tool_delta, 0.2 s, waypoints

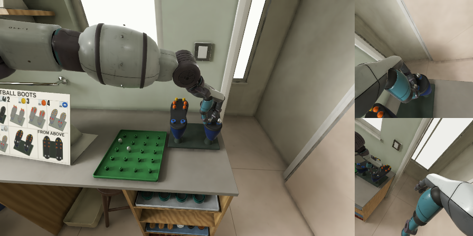R 449 44 202, 0 100 0, 5 0 100, 119, tips 21 -14 152, 30 130 154, 6 130 155. L 133 341 463, 2 100 2, -84 2 -54, 6, tips 22 -38 154, 26 -73 155, 9 -56 78. Base. Head 3 36. Camera 514, 0 59 81, 100 0 0

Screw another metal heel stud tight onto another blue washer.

R500500500t500500500i500500500 L500502501503499476501t500500500i500499500m500500500 B500500500
